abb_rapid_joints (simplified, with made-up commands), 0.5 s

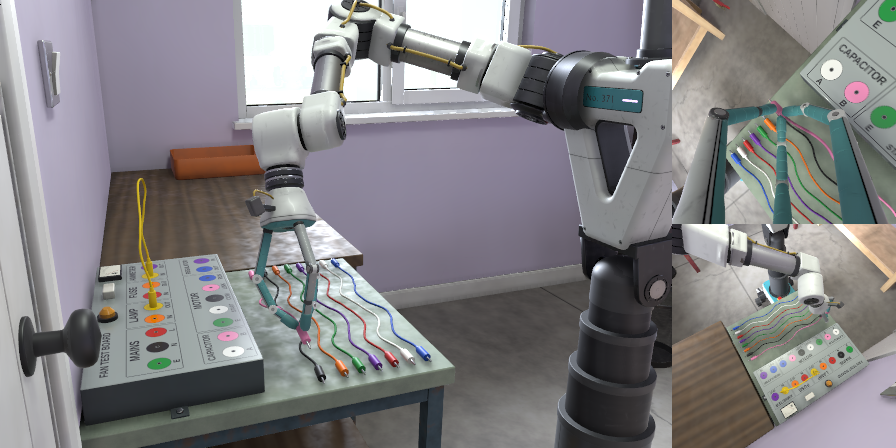R joints 118 39 -127 114 112 -40 136, 564 -52 82, 4 44 -90, 23 -88 -42, 9, tips 0 -20 199, 6 0 196, -7 -1 196. Torso joints 313. Base. Camera 767 720 474, -31 -91 -29, -95 32 -1
MoveAbsJ [117.9,38.8,-127.3,113.8,111.9,-39.5,136.0], v10, fine, tool0;
g_MoveTo 9.4;
Set_thumb [0.0,-19.6,199.3];
Set_index [6.4,-0.5,195.7];
Set_middle [-7.3,-0.5,195.8];
Set_torso [313.3];
Set_base [0.0,0.0,0.0];

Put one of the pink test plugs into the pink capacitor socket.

MoveAbsJ [125.0,27.9,-127.6,113.5,101.7,-53.5,142.4], v100, fine, tool0;
g_MoveTo 12.2;
Set_index [-9.3,-1.5,189.6];
Set_middle [8.4,-1.4,189.8];
